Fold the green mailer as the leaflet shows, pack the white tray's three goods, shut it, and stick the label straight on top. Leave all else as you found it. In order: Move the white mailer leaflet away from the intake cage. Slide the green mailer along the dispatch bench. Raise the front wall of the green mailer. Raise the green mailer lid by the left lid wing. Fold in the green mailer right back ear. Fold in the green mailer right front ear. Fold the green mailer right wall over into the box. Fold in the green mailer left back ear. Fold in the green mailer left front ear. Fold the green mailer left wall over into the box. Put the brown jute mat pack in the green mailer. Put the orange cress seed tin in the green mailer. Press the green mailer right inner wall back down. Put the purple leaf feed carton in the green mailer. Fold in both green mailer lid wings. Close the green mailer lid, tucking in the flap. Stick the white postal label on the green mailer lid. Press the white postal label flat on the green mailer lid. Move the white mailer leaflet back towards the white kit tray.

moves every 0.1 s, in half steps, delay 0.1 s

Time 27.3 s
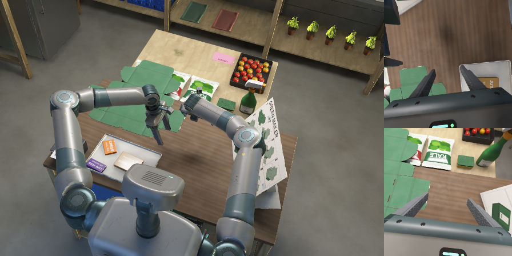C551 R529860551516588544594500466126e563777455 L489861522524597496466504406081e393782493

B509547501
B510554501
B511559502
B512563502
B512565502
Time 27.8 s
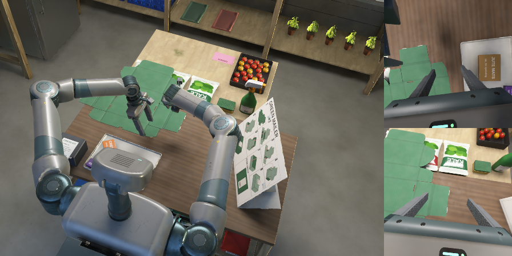C551 R504861565516588544594500467126e537777470 L463862537524597496467504406081e367782507

B512564502
B512562502
B511558502
B510552502
B508543501
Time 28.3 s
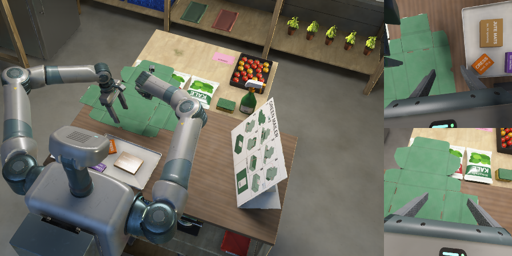C551 R473861582516588544595500467126e509777486 L433862554525597496467504406081e338782523

B507534501
B504524501
B502513501
hold
hold
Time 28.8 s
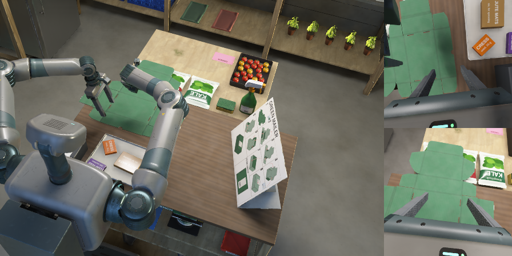C551 R460861589516588544595500468126e499776492 L420862561525597496468504405081e328782528

hold
hold
hold
hold
hold
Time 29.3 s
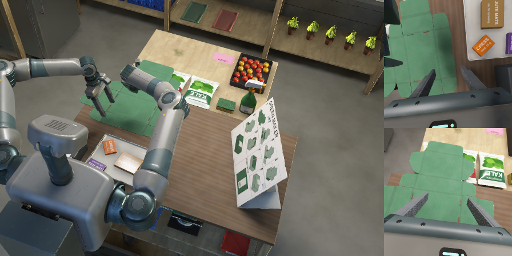C551 R461861589515588544595500468126e499777492 L421862560524597496468504405081e328782528

hold
hold
hold
hold
hold
